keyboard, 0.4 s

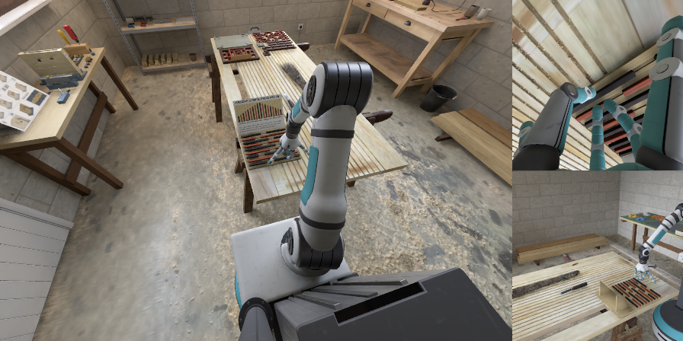R 172 735 599, 0 100 -1, -26 1 97, 20, tips 0 -18 146, 113 -37 129, 11 15 146, -11 15 147, -113 -36 129. Base. Head -15 56. Camera 1538, 0 83 56, 100 0 0

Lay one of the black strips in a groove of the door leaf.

> a4 f1 w2 x1
